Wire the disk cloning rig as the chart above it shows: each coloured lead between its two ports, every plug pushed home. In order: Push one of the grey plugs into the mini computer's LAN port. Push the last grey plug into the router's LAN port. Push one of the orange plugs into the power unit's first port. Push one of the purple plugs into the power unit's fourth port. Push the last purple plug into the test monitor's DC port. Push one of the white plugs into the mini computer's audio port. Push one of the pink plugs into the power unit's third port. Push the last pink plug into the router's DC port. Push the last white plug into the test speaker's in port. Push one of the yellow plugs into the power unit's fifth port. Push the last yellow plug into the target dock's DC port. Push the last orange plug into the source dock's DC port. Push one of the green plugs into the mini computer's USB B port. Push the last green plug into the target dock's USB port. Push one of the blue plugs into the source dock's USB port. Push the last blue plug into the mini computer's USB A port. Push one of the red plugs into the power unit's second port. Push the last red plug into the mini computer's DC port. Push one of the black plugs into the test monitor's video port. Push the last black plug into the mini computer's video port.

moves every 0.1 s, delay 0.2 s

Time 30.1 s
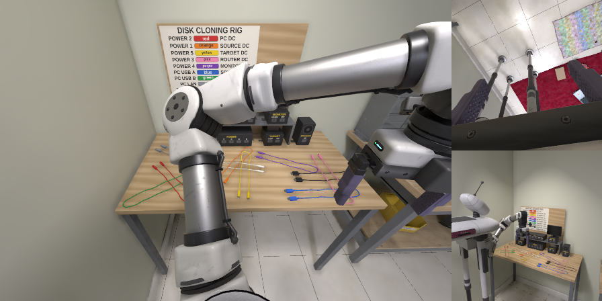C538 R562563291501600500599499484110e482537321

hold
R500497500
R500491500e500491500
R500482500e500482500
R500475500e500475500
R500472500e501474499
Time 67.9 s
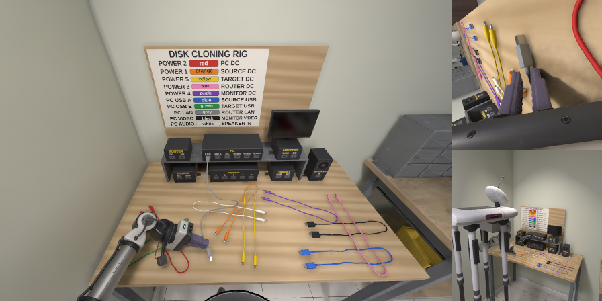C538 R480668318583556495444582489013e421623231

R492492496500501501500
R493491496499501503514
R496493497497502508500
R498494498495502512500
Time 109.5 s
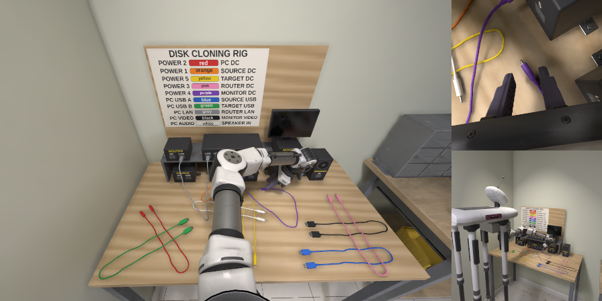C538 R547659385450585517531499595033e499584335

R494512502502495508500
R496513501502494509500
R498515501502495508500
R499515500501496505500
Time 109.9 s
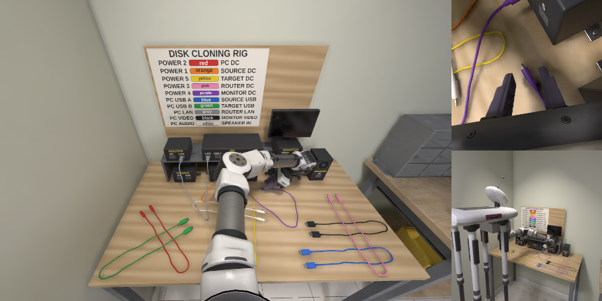C538 R545662385443581515525500597033e502586334

R499514500
R499512500
R500508500
hold
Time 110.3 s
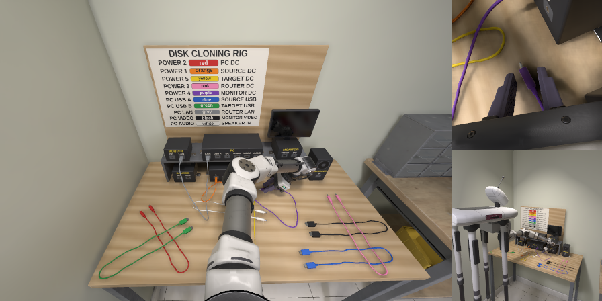C538 R544668385437577513521500598030e508591334

R501503500500501500470
hold
hold
hold
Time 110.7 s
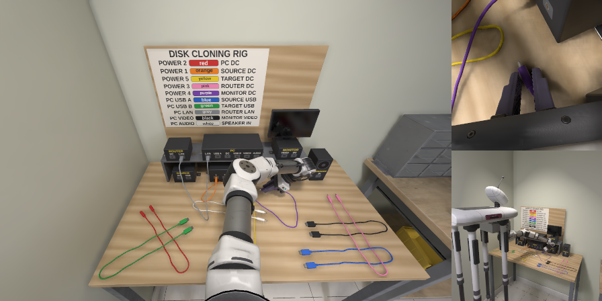C538 R545669386437576514521500598012e509592334

hold
hold
R500495499e498493501
R500486495e495486502
R500476485500502499500
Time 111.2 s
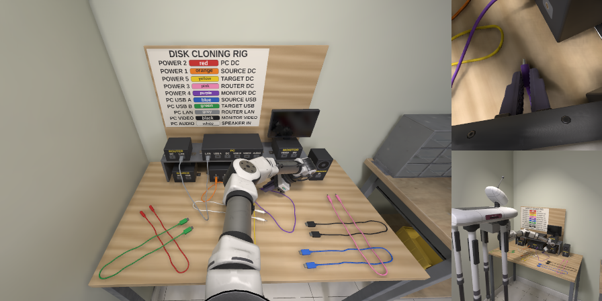C538 R545669386437576514521500598010e509592334

R502471473500504500500
R505468462500511500500e477475502
R509467458499518500500e483461500
R511468457499523500500e486457498
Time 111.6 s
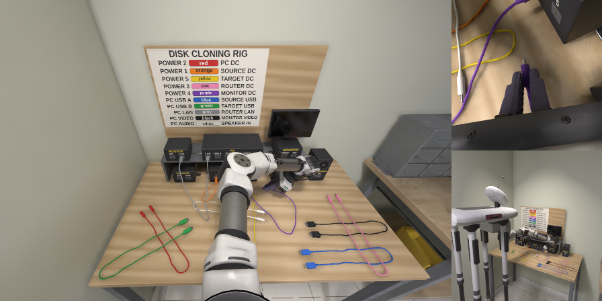C538 R545661380438577516524499597010e504586335

R513469460500525501500e490462496
R518470464500527500500e493470496
R521469468499528500500e497472495
R527467475499528500500e501473495
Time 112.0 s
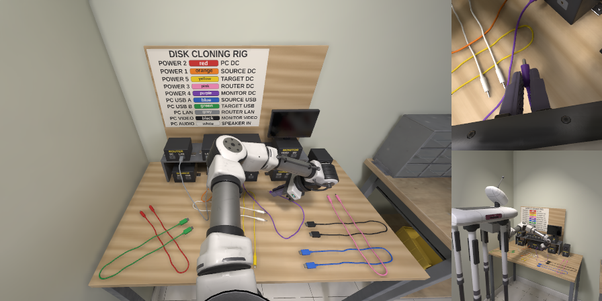C538 R549648364445577533551499586010e497570334

R530467483500527500500e504475494
R534467496500527500500e503479495
R534471510500527500500e499488497
R531477525500528500500
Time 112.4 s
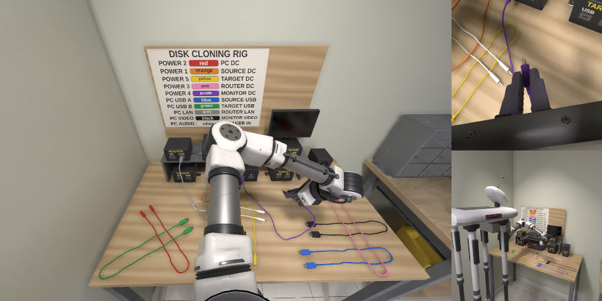C538 R559636353462577551580500561010e497560332

R526484536501527499500
R521489546501526499500e483498498
R516494552501523499500e483502499
R509499555501517499500e488505500
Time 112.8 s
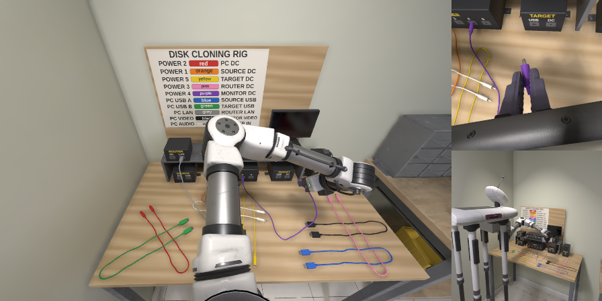C538 R572626361483577561596501527010e495556331

R505503553500510499500
R501505543
R500505530
R499504516
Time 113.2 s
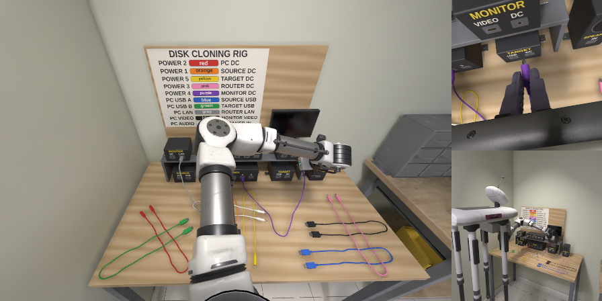C538 R576625382498577563600500503010e490558331

R499502506501500500500
R500501501
hold
R500500500
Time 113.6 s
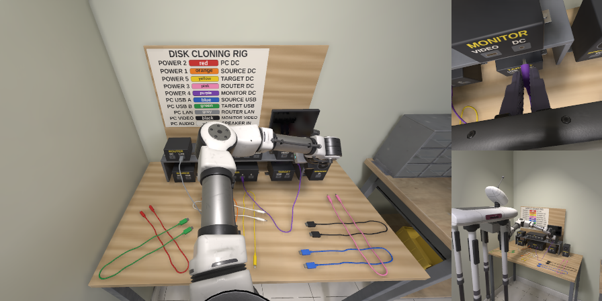C538 R576626390499577563600500502010e491561332

hold
hold
R500500504
R501500509499499502500e506498500
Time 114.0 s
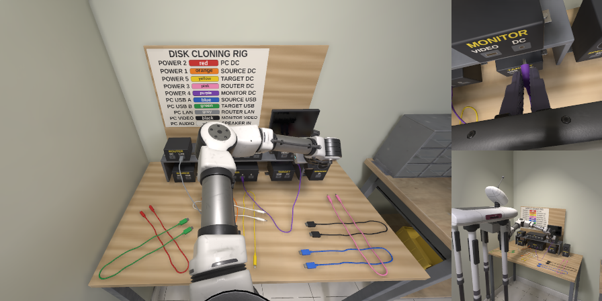C538 R576627390499577564600500502010e491561332

R501500511
R501500510500499501500
R499501509
R499500509
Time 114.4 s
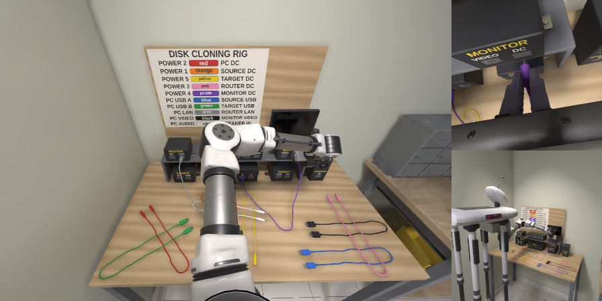C538 R577627393497578563600502503010e493561332

R500500508
R500500510
R500500511
R500500513
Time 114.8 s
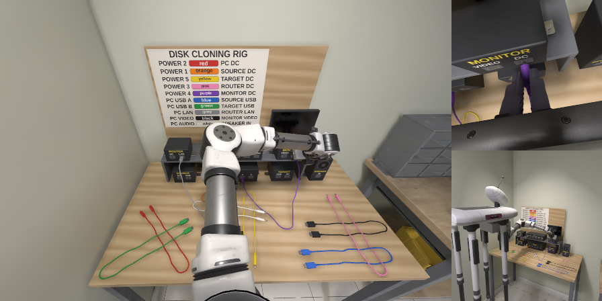C538 R576627396496578563600502503010e494562332

R500500511
hold
R500500509
hold
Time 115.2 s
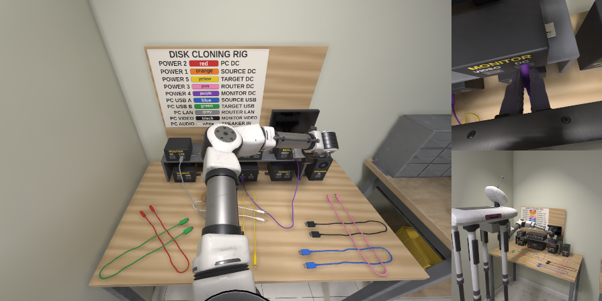C538 R576627397496579562600502503010e494563333

hold
R499500504
R499500500502500499513
R499500499e498496499
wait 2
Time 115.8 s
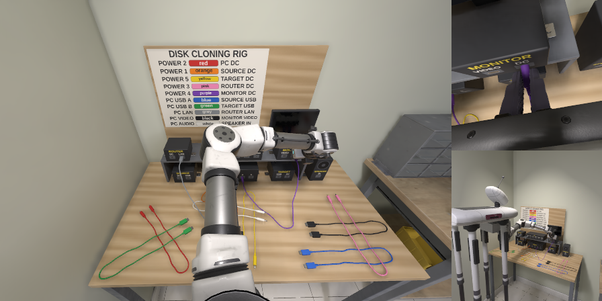C538 R576627397497578562600502503010e493563332

hold
hold
R500499498
R500494490
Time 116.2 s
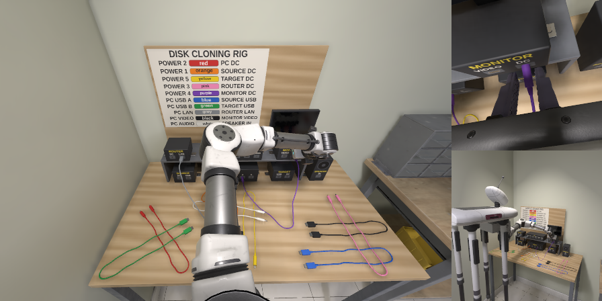C538 R576627396497578563600501503023e493562332

R500488480
R497485467500502501500e488485495
R493487457500505501500e481482493
R487492454498514500500e465482489
